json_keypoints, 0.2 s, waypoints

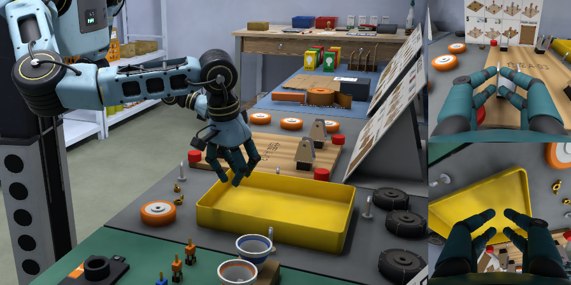R 520 -349 946, 14 19 -97, -82 57 -1, 13, tips 18 -14 131, 19 15 131, -19 14 131, -19 -14 131. L 483 142 917, 94 -23 -27, -23 -97 5, 2, tips 19 7 127, 19 -11 130, -19 -13 131, -19 5 127. Base. Camera 589 -1195 1316, -12 93 -34, 99 13 -1
{"right": {"points": [503.2, -371.7, 1062.3, 533.3, -358.5, 945.8, 506.7, -339.8, 945.6], "thumb": [18.3, -14.2, 131.0], "index": [18.6, 14.5, 131.1], "middle": [-18.6, 13.6, 130.8], "ring": [-18.6, -13.6, 130.9]}, "left": {"points": [371.2, 169.3, 948.8, 480.9, 130.8, 917.1, 485.9, 152.4, 916.0], "thumb": [18.9, 7.1, 127.1], "index": [18.6, -11.2, 130.3], "middle": [-18.6, -13.5, 131.0], "ring": [-18.6, 4.9, 126.8]}, "base": [0.0, 0.0, 0.000]}

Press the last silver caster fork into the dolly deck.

{"right": {"points": [503.5, -371.9, 1062.0, 533.6, -358.7, 945.4, 506.9, -340.0, 945.2], "thumb": [18.2, -14.9, 130.9], "index": [18.6, 14.7, 131.1], "middle": [-18.6, 14.0, 131.0], "ring": [-18.6, -14.5, 131.0]}, "left": {"points": [350.8, 174.2, 969.9, 460.7, 136.7, 937.9, 465.2, 156.1, 936.9], "thumb": [18.9, 6.1, 127.2], "index": [18.6, -9.1, 129.5], "middle": [-18.6, -11.8, 130.3], "ring": [-18.6, 5.1, 126.7]}, "base": [-0.1, -0.1, 0.000]}
